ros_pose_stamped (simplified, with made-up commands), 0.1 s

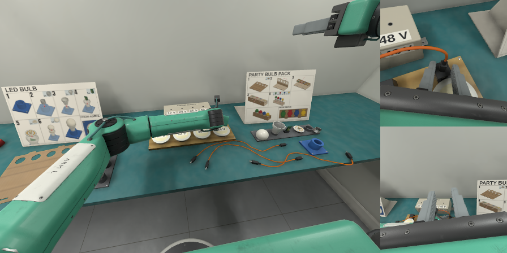R 499 -357 486, 93 26 -27, 25 -97 -6, 28. L 685 -255 60, 68 -38 -62, -49 -87 -1, 28. Base. Camera 137 -16 540, 73 -11 -68, -15 -99 0
right_pose: {position: {x: 0.4994, y: -0.3566, z: 0.4863}, orientation: {x: -0.793, y: -0.084, z: -0.595, w: 0.100}}
right_gripper: {position: 0.0281}
left_pose: {position: {x: 0.6854, y: -0.2546, z: 0.0602}, orientation: {x: 0.871, y: -0.233, z: 0.420, w: 0.106}}
left_gripper: {position: 0.0282}
base: {forward: 0.0000, left: 0.0000, turn_left: 0.000}

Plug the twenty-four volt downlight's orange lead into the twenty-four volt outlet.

right_pose: {position: {x: 0.4995, y: -0.3566, z: 0.4861}, orientation: {x: -0.793, y: -0.084, z: -0.595, w: 0.100}}
left_pose: {position: {x: 0.6848, y: -0.2533, z: 0.0619}, orientation: {x: 0.871, y: -0.233, z: 0.420, w: 0.106}}
